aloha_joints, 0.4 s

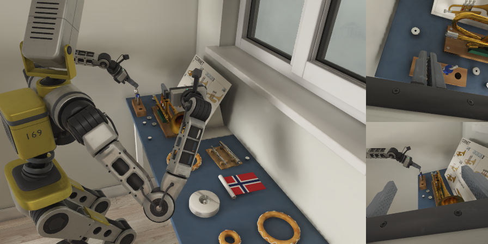R joints 19 48 18 123 -66 67 -29, 398 -206 348, 42 91 -7, 91 -42 2, 110. L joints 94 76 -104 108 -107 37 22, 530 325 125, 66 -23 -71, -33 -95 0, 4. Torso joints 329. Base. Camera -200 -924 763, 56 65 -52, 77 -64 2
[1.647, 1.328, -1.821, 1.887, -1.875, 0.647, 0.378, 0.03, 0.334, 0.830, 0.307, 2.145, -1.148, 1.171, -0.501, 1.00, 0.329, 0.000, 0.000, 0.000]

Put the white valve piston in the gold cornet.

[1.822, 1.318, -1.754, 1.923, -1.787, 0.873, 0.428, 0.00, 0.328, 0.826, 0.310, 2.146, -1.149, 1.172, -0.506, 1.00, 0.330, 0.000, 0.000, 0.000]
